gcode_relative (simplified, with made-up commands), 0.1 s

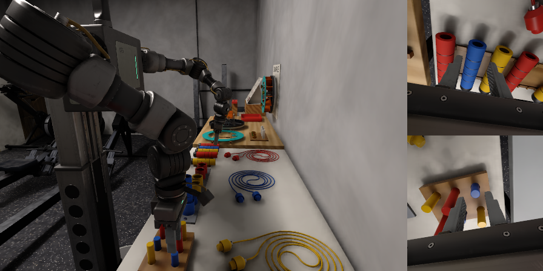R 369 -463 89, 0 0 -100, -9 -100 0, 33. L 465 416 70, -17 1 -98, -9 -100 0, 42. Base. Camera 473 -924 474, -6 96 -26, 100 5 -2

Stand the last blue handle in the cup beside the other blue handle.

T2 G91 G1 X0.0 Y0.0 Z-6.0
